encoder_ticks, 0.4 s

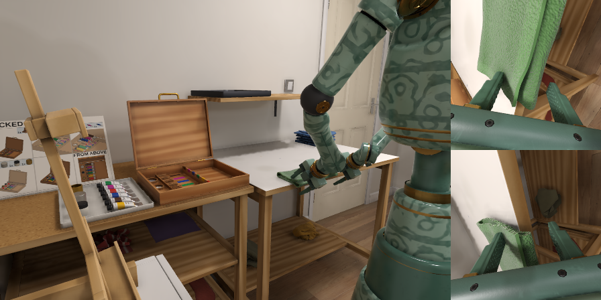R joints 33 12 -103 58 -7 -62 45, 414 -98 -5, 75 -1 -66, -66 0 -75, 67. L joints 37 15 -110 62 -4 -63 50, 412 122 -4, 74 0 -67, -67 0 -74, 66. Torso joints 533. Base. Camera -347 945 397, 83 -51 -23, -53 -85 0
2423,2184,878,2709,1969,1342,2556,67,2468,2223,795,2755,2000,1334,2616,66,533,0,0,2048

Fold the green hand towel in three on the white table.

2415,2191,880,2726,1966,1328,2559,66,2458,2231,799,2774,1997,1317,2620,66,533,0,0,2048
